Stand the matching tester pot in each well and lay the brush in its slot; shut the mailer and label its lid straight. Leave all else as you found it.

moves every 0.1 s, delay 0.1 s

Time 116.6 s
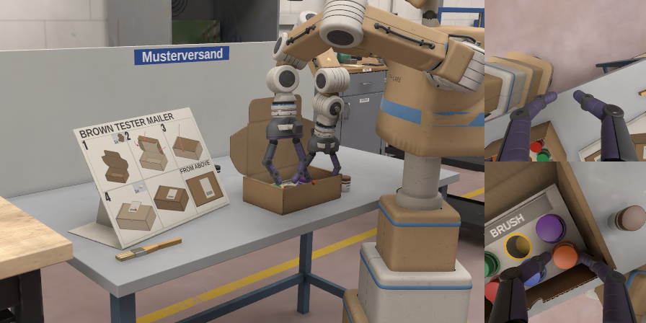C514 R559625672496598517598500521043t500470646i500529647e550518696 L529601594506599484408500462025t500521646i500479646e555508568

R502485500
R501471501t500496500i500504500
R500458502499500500500
R499449502497500499500i500504500
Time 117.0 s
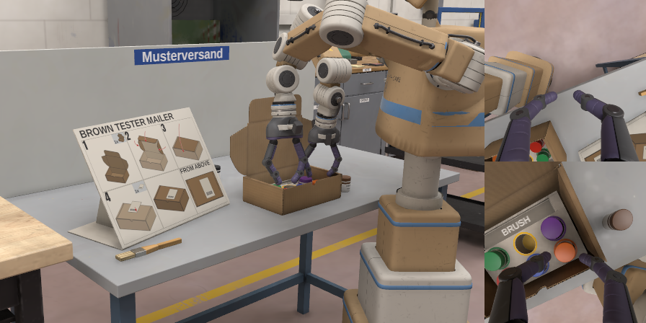C514 R559617672496599516598500521046t500468646i500531647e551513698 L529601594507599484408500462025t500521646i500479646e555508568

R497445504495500498500
R496444506493500498500
R495446507493499498500e516466540
R495444508495499498500e520467536
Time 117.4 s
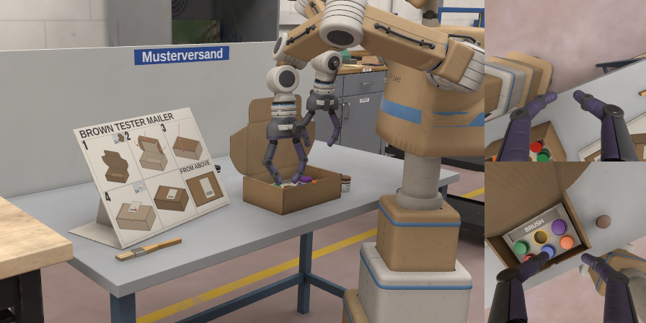C514 R557593673498600507598501522051t500466646i500534647e554497712 L529601594507599484408500462025t500521646i500479646e555508568

R496445509497498498500e523470528
R496446510500497499500
R493447515502497499500
R490451522504497499500
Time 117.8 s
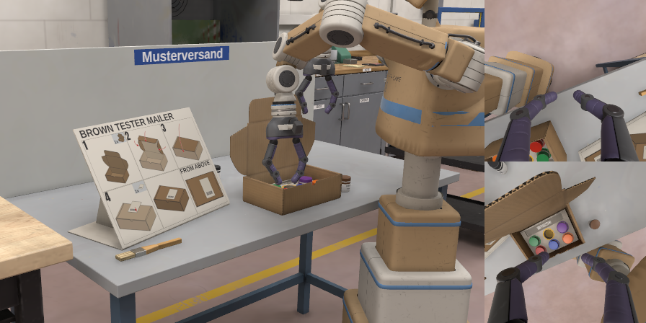C514 R555570677499600504597500525051t500466646i500534647e564483725 L529601594507599484408500462025t500521646i500479646e555508568

R485463532506496500500e527477506
R481476540508497501500e524481504
R478487545507500502500e514492507
R476495548507503503500
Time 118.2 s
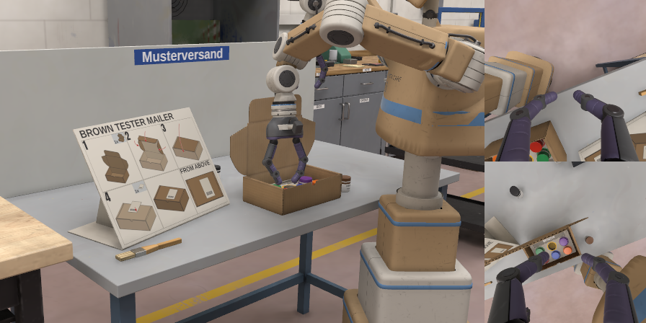C514 R547556692498599512596499529051t500466646i500534647e576474730 L529601594506599484408500462025t500521646i500479646e555508568

R475500550506505504500
R477502549504507505500
R479506549503508506500
R480512549502508506500
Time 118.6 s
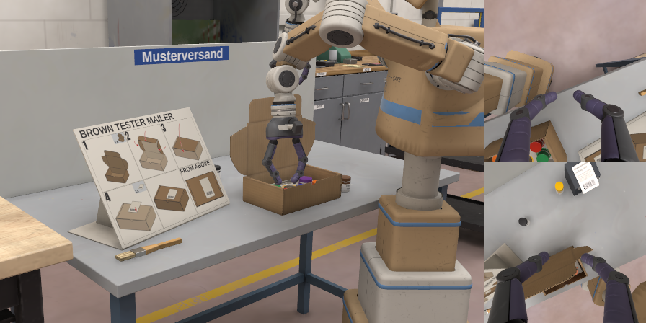C514 R536557713494598518598502521051t500466646i500534647e578475738 L529601594506599484408500462025t500521646i500479646e555508568

R483520547500508506500e498515528
R486527544499508506500e498518529
R489533541499508506500e495525531
R491537538499508505500e493530530
